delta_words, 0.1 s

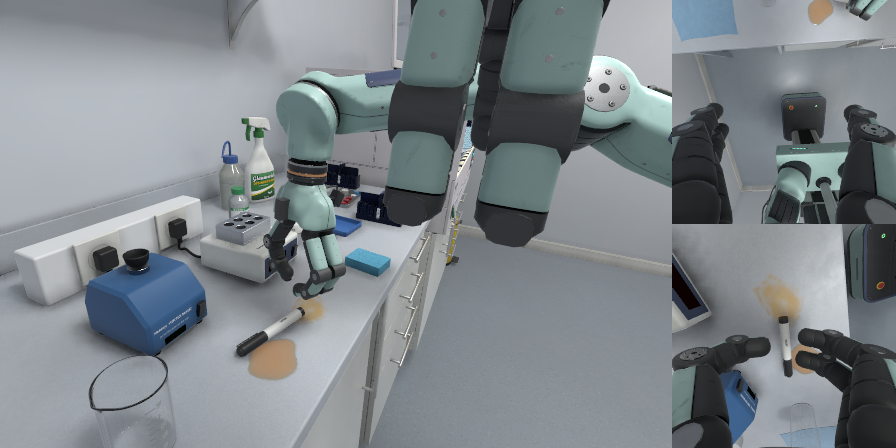R -49 319 507, -7 100 -5, 69 1 -72, 31, tips 0 -28 159, 15 25 160, -15 26 160. L 80 25 193, 0 100 0, 41 0 91, 152, tips 0 92 177, 15 -91 178, -15 -91 178. Camera 1290, 2 38 93, 100 -5 0

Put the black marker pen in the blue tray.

R left 7 down 7 near 6 tipaway 2 ccw 5 tipleft 1 close 1t500500500i500500500m500500500 L right 0
